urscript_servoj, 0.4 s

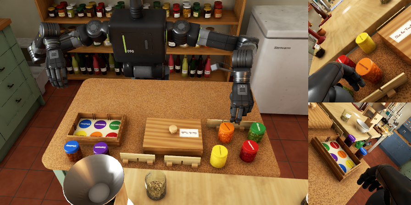R joints 55 66 -11 131 79 -90 27, 420 -270 998, 13 5 -99, 92 38 14, 60, tips 14 9 124, 21 84 125, 4 84 125, -13 85 122, -28 87 109. L joints 70 78 -44 101 74 -73 21, 516 443 930, 0 0 -100, -100 -1 0, 31, tips 15 -24 124, 23 -70 125, 6 -70 125, -10 -40 66, -21 -39 60. Torso joints 190. Base. Camera 1209 225 1590, -75 -10 -66, -11 99 -3
servoj([0.9642, 1.1585, -0.1915, 2.2922, 1.3823, -1.5670, 0.4751]) # right
rq_move(96) # right
set_thumb([0.014, 0.009, 0.124]) # right
set_index([0.021, 0.084, 0.125]) # right
set_middle([0.004, 0.084, 0.125]) # right
set_ring([-0.013, 0.085, 0.122]) # right
set_little([-0.028, 0.087, 0.109]) # right
servoj([1.2131, 1.3587, -0.7757, 1.7698, 1.2931, -1.2695, 0.3659]) # left
rq_move(173) # left
set_thumb([0.015, -0.024, 0.124]) # left
set_index([0.023, -0.070, 0.125]) # left
set_middle([0.006, -0.070, 0.125]) # left
set_ring([-0.010, -0.040, 0.066]) # left
set_little([-0.021, -0.039, 0.060]) # left
set_torso([0.190])
set_base([0.000, 0.000, 0.0000])

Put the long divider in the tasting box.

rq_move(95) # right
set_thumb([0.015, 0.009, 0.124]) # right
set_index([0.021, 0.085, 0.125]) # right
set_ring([-0.013, 0.084, 0.122]) # right
servoj([1.1741, 1.3651, -0.7890, 1.7722, 1.2793, -1.2184, 0.3732]) # left
rq_move(210) # left
set_thumb([0.015, -0.032, 0.123]) # left
set_index([0.023, -0.063, 0.125]) # left
set_middle([0.006, -0.062, 0.124]) # left
set_little([-0.021, -0.039, 0.059]) # left
